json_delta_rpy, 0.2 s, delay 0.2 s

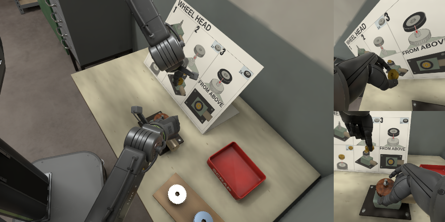R 500 -44 887, -5 63 -78, 100 8 0, 42, tips 13 2 105, 13 77 106, 5 37 63, -8 34 56, -18 33 50. L 574 63 954, 0 0 -100, -64 -77 0, 15, tips 14 -20 104, 13 -57 105, 6 -37 53, -8 -36 47, -18 -35 43. Base. Camera 374 -377 1458, 21 53 -82, 96 -25 9

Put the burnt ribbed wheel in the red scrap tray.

{"right": {"grip": 0.48, "thumb": {"thumb_x": 0.0, "thumb_y": 2.9, "thumb_z": 0.0}, "index": {"index_x": 0.0, "index_y": -4.2, "index_z": 0.0}}, "left": {"grip": 0.01}}
